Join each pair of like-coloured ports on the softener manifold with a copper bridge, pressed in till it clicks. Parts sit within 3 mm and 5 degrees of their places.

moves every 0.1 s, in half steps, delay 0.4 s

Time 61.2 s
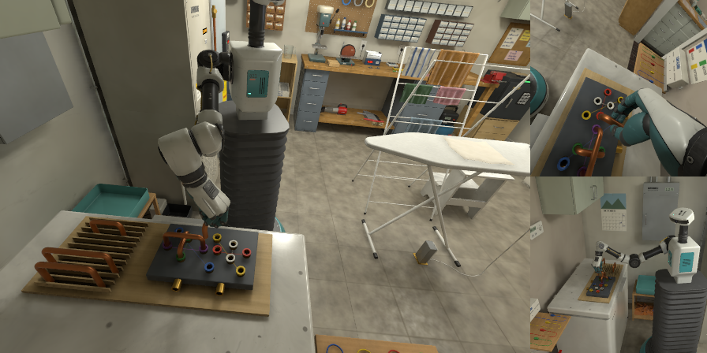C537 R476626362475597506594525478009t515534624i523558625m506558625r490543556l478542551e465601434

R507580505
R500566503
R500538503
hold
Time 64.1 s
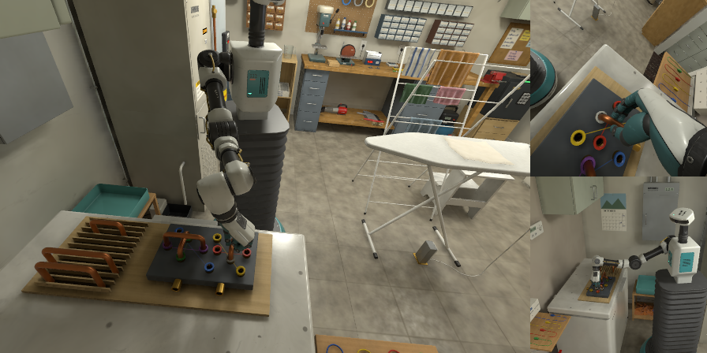C537 R488650362470595502595530495009t515534624i524558625m507558625r490543556l478542551e472601437

Ri500502500
Rt500501500i500502500m500502500r500498502l500499501
R502494504t500501500r500498506l501498505
R505484503i500501500r500500505l500499504
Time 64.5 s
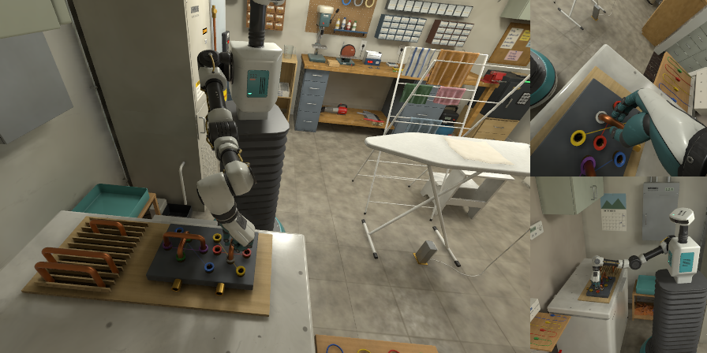C537 R488651362470595503595530495017t515530624i523562625m507562625r490543556l478542551e472602437

R508476503500500497500t500500501r500500504l500499503
R503474502499500487500m499500500r500500502l500500502
R496482502499500477500r500500502
R490488503496500470500r500500502l501500502
R490488503498500469500r500500502
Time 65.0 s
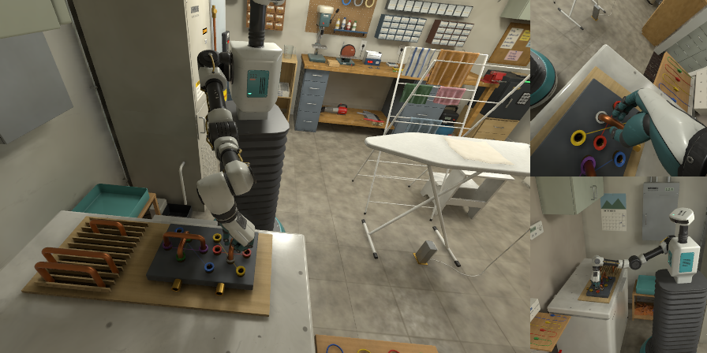C537 R488650362470595503595530495018t515530624i523563625m507564625r490541560l478540555e472602437

R492490504498500472500r500500502l500500502
R493490503499500474500r500500502l500500502
R498496503499500484500
hold
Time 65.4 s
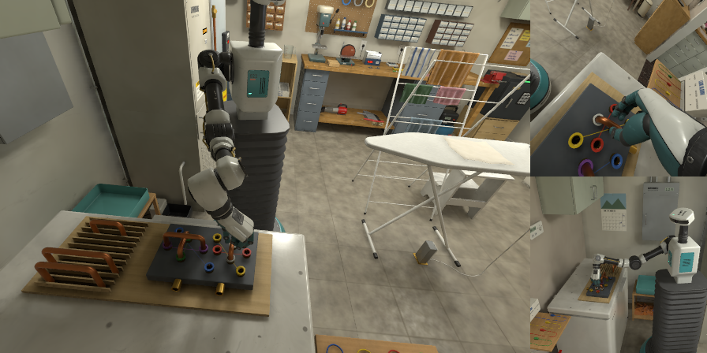C537 R488647362485599501599515494019t515530625i523563625m506564625r490541563l478540557e466606437

R502496504500500497500r500499501
hold
R500496503
hold
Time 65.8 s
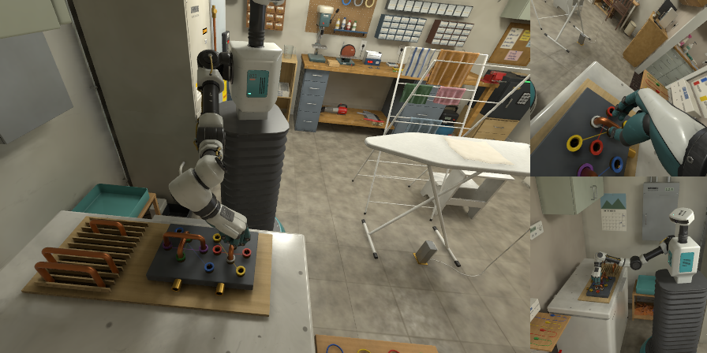C537 R487646362499600500600501494019t515530625i523563625m506564625r490541565l478540559e461608438

R502500501t500507499i500495500m500495500
R500504503
R500506503t500506500i500495500m500495500
R500508503t500504500i500495500m500495500
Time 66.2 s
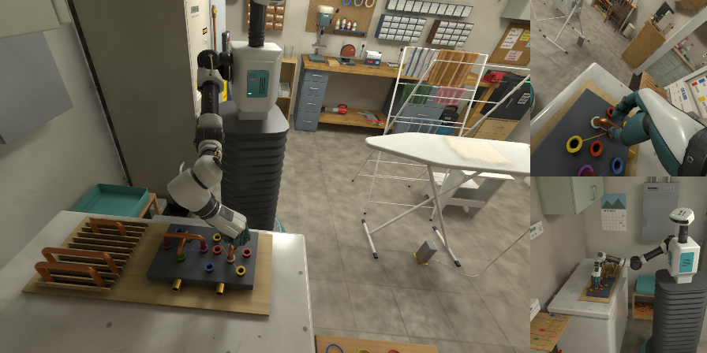C537 R487646362500600500600500494019t515530625i523563625m506564625r490540566l478540559e460608438

R500508503t500503500i500495500m500495500
R500508503499500502500t500505500i500495500m500495500
R502508504t500499500i500494500m500497500
R502512504t501508497i500497498m500497498r500500499
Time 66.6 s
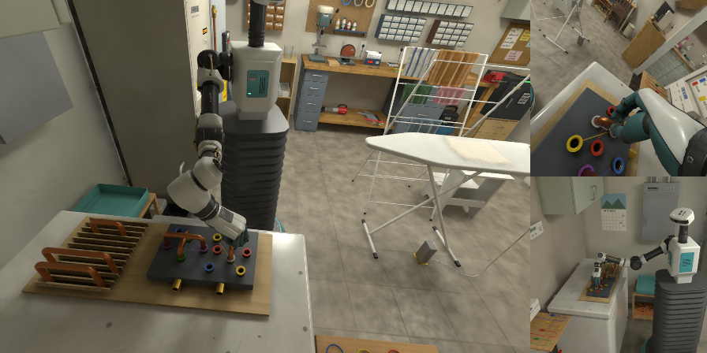C537 R487647362500600500600500494007t515537624i523558625m506559625r490540566l478540559e460608438

R500518503i499498498r500500498l501500499
R500520503
R499524504
R499528504
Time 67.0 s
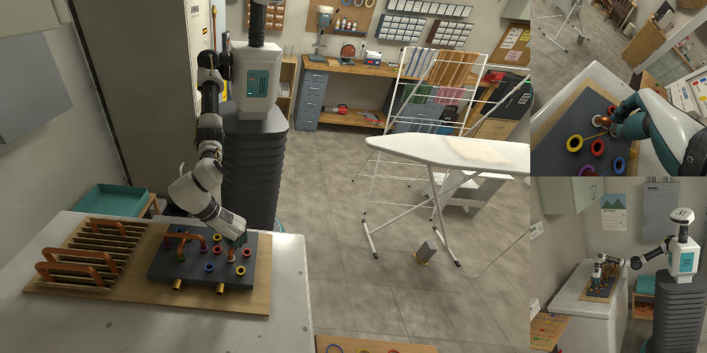C537 R487648362500600499600500494002t515537625i524553626m506555626r490540566l478540559e461609438

R499532504
R500534503
R500538503
R500544503
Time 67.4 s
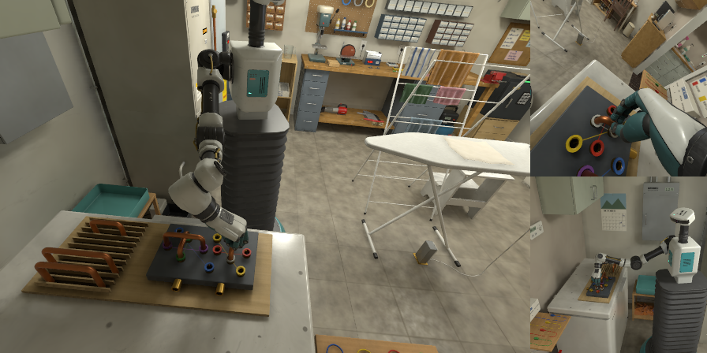C537 R487649362500600499600500494002t515539624i523555625m506556625r490540564l479540558e461608438

R503502495500500500500
hold
R503502495
Rt500506498i500497499r500501499l500500499
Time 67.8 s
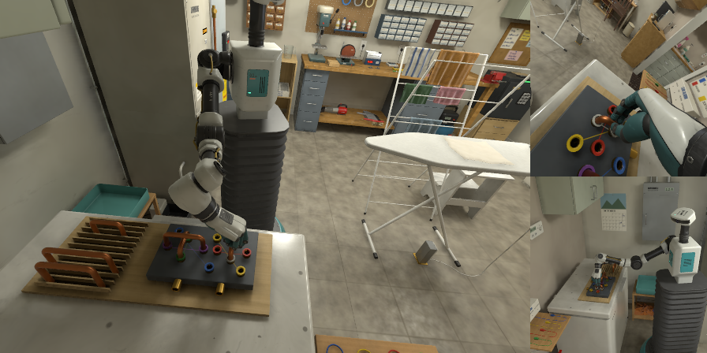C537 R487649362500600498600500494003t515538624i523555625m506556625r490540564l479540558e461608438

Rt498506498
hold
R503496502t498505499i499498500m500498499
R503474502t498499500i500503500m500503500r500500501l500500501
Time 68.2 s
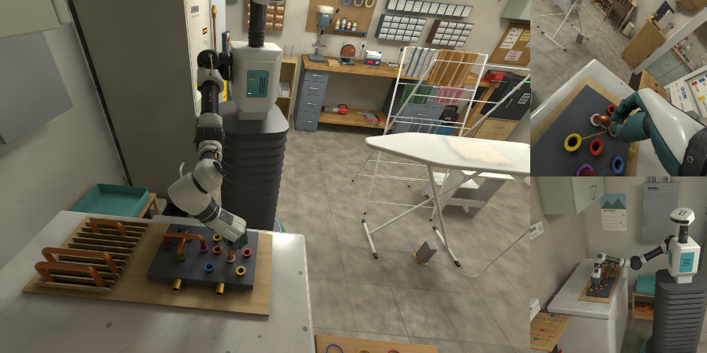C537 R487648361500600498600500494000t517539624i523554625m506556625r490540564l479540558e461608438

R496450502500502500500t498490501i501510501m500509501r500500502
R480430500498506499500t499485501i501514500m500513501l500500502
R460436501495512497500t500487501
R444460499493522493500
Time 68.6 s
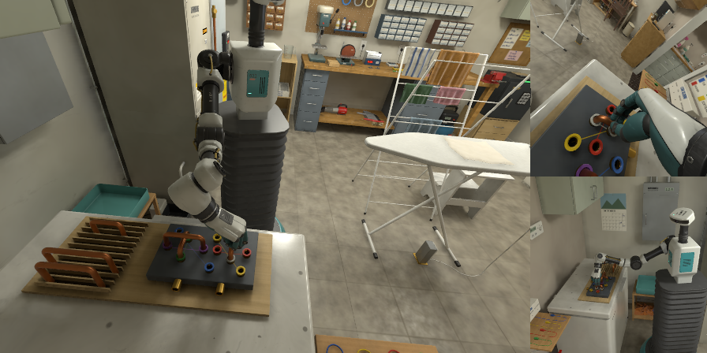C537 R487648361500600498600500494000t516541623i523554625m506555625r490541564l479540557e461608438

R432484498490532490500r500499501
R422496496490538490500
R418498498488536489500
R414498497488536489500
